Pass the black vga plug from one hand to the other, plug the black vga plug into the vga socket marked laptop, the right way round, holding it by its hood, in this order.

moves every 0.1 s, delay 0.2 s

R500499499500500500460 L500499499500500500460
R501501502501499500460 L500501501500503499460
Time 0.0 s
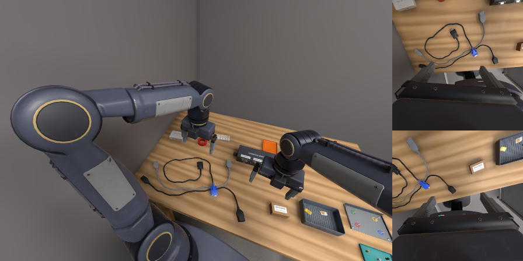C545 R564629308500600500586500449110e579536239 L503617347500600500586500449110e449537294

R502503506503499499460 L501504503500508497460
R504505513506497498500 L501510508499516495460
R506508520509496496460 L502514513498525492460
R509511525511495496462 L503517517497531490467
R509512528512494496500 L503519518497535489500
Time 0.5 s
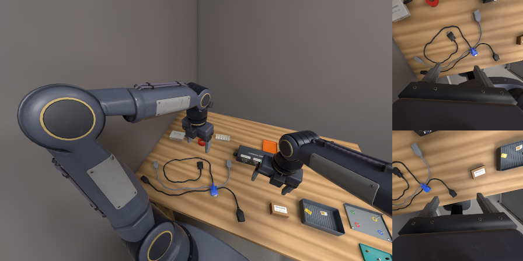C545 R566631314503600508588501452078e578537241 L504621350507600497572493431070e450537297

R510512529513494495500 L503520519498536488500
R509511529513494495500 L503520518498535488500
R509510529513494495500 L502519517498535489500
R510511529513494495500 L502519517498536488500
R509511529513494496500 L502519517498536488500
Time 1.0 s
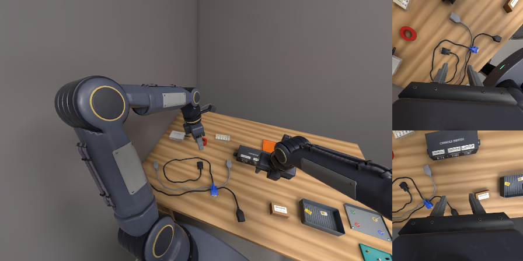C545 R571637330509595530593503463055e578539248 L505632360521596482514479403047e456542311

R509511529513494496500 L501520517498536488500
R509510528512495495500 L501519517498535489500
R509510529513494495500 L500519517498536488500
R509510529513494495500 L500519517498536489500
R509511528513495496500 L500519517498535489500
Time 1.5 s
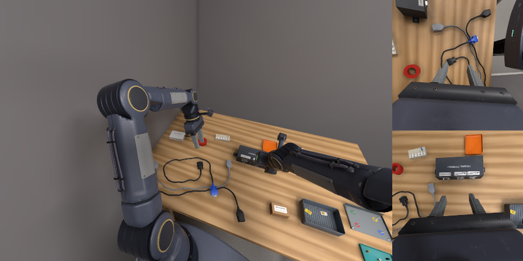C545 R576644346512585551597502474055e574541257 L506643370523590462448479417047e459554330

R508512526511495496500 L500520518497536488500
R506515523508496497500 L499520518497535488500
R505519519505498498500 L499521515498533489500
R504523517 L499523511499532490500
R504524514 L500528501499525492500
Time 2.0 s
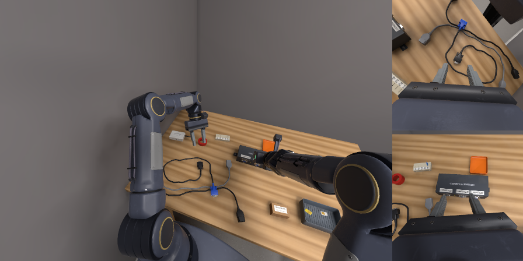C545 R579652359512575565598500482055e560548272 L505654380512583446406492467047e465575347

R504523513 L501534489499516495500
R503519511 L501532483500508498500
R502513507 L501525483500503499500
R501507503 L501514489
L500505494
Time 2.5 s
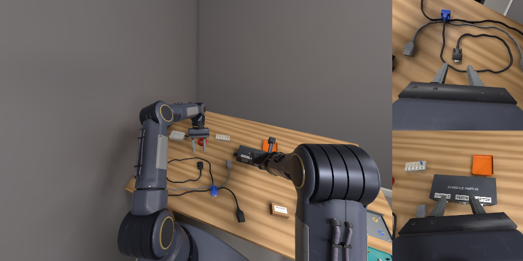C545 R581663366512574566598500482055e556557282 L506669376503582442400500494047e467583351

hold
L500499499
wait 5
R501499498 L501498498
hold
hold
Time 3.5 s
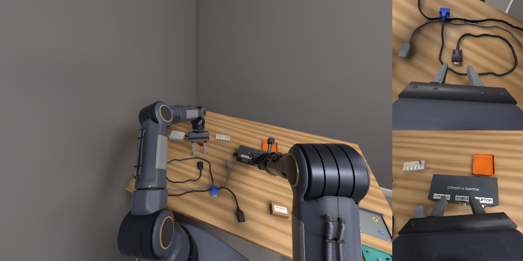C545 R581664366512574566598500482055e555558283 L506671375504582442400500494047e466584351

R500499498
hold
L500500498
L500503496
L500508494
L501515491501499500500
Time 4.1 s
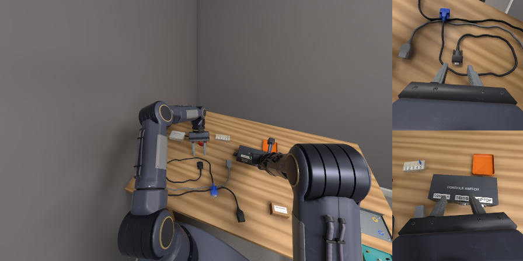C545 R581664366512574566598500482055e555558283 L506671374504582442400500494047e466583351

L502519488
L502518488
L501514490
L500509493500499500500
L500504496
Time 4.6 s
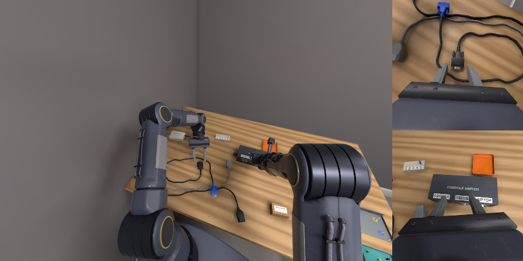C545 R581664366512574566598500482055e555558283 L506680369504582443400500493047e466585352

hold
hold
L501499499500500500474
hold
hold
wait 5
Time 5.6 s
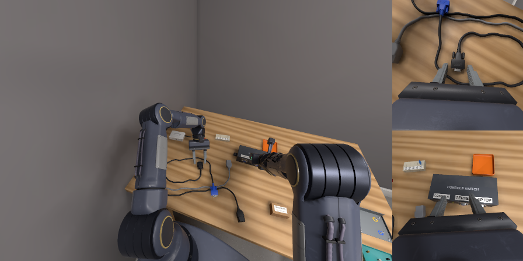C545 R581664366512574566598500482055e555558283 L506682369505582443400500492047e466586352

L500499498
hold
hold
L500499499
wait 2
R500494497 L500495499
R500488495 L500490499
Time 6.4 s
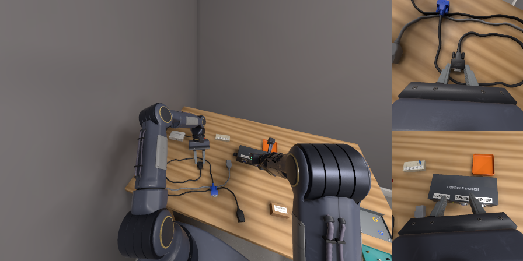C545 R581664366512574566598500482055e555558283 L506681368505582443400500492033e466586352

R499479493 L501482498
R498474490500500502500 L501476498
R496474488498500506500 L500472499
R494477488497499511500 L501473498
R495481489496499514500e581503470 L503476497
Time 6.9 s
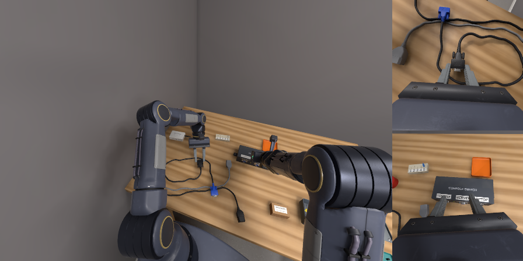C545 R581656364512574566598501482055e560552276 L506675368505582443400500492033e465582350

R494487490496498516500e571513475 L505480496499499498500
R492490491495498519500e560519480 L505482496499498497500
R490490490494498523500e556523481 L507480493499497495500
R487489487493497527500e555530482 L513477488499495492500
R486487486492497531500 L517475486498493490500
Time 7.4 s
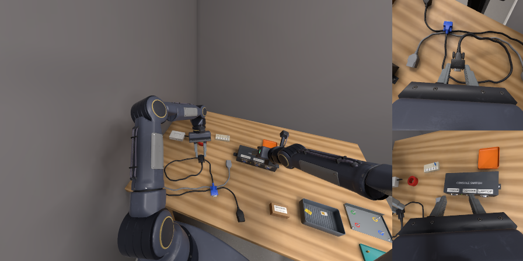C545 R577648359491580560595524482055e595553262 L508663368507582443400503491033e463575347

R486486485492497532500 L519475485498493489500
R486485486492497532500 L520474485498493488500
R486484486492497532500 L519474485498493488500
R487483486492497533500 L518474486498493488500
R488483486492497533500 L519473485498493488500
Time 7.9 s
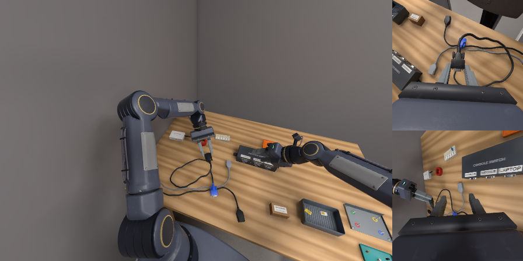C545 R569640351444568546568570479055e622574253 L518650360530576443405522478033e455566340

R488483486492497532500 L519474485497493489500
R488482486491497532500 L518474486497493489500
R489482486491497531500 L518473486498493488500
R490481486491497532500 L519472485498493488500
R491481486492497532500 L519473485498493488500
